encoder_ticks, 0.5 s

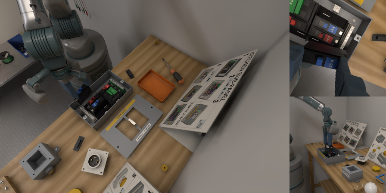R joints 31 2 121 -6 52 140, 372 -225 161, 2 -10 -99, 21 -97 10, 56. Torso joints 103. Base. Camera 781 -261 713, -30 34 -89, 76 65 -1
2399,2075,3428,1985,2643,3643,56,103,0,0,2048

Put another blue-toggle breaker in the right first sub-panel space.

2385,2081,3472,1982,2608,3771,44,103,0,0,2048
